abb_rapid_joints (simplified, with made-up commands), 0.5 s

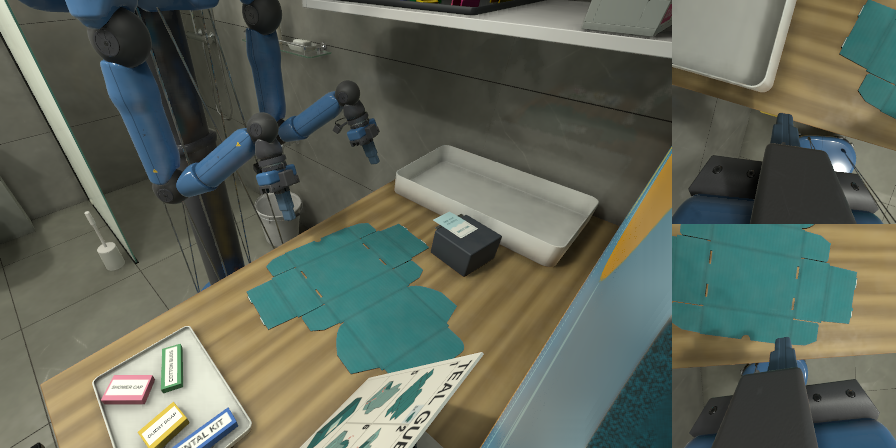R joints -31 -6 134 -23 -111 24, 403 -115 129, 41 -17 -90, -10 -98 14, 0. L joints 9 -6 134 -1 -103 -17, 445 271 129, 43 8 -90, -11 -98 -14, 0. Torso joints 770. Base. Camera 901 -652 668, -43 66 -62, 84 55 0
T_ROB_R: MoveAbsJ [-31.3,-5.8,134.1,-22.5,-110.8,24.1], v10, fine, tool0;
T_ROB_R: g_MoveTo 0.0;
T_ROB_L: MoveAbsJ [8.6,-5.7,134.0,-0.9,-102.6,-17.2], v10, fine, tool0;
T_ROB_L: g_MoveTo 0.0;
Set_torso [769.8];
Set_base [0.0,0.0,0.0];

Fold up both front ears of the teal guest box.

T_ROB_R: MoveAbsJ [-31.1,-5.7,133.9,-22.5,-110.7,24.0], v60, fine, tool0;
T_ROB_R: g_MoveTo 0.1;
T_ROB_L: MoveAbsJ [8.5,-5.6,133.7,-0.9,-102.6,-17.1], v60, fine, tool0;
T_ROB_L: g_MoveTo 0.2;
Set_base [2.8,-16.2,-1.7];
